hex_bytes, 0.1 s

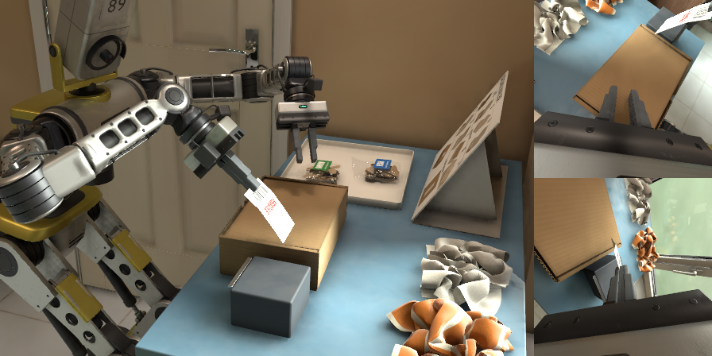R -22 514 1076, 72 65 -24, 62 -76 -21, 0. L 91 551 1298, 10 72 -68, -99 0 -15, 20. Base. Camera 717, 0 42 91, 100 -1 0

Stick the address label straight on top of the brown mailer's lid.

95E7F683C8168107F6FFF800800800800800800D0B800800800
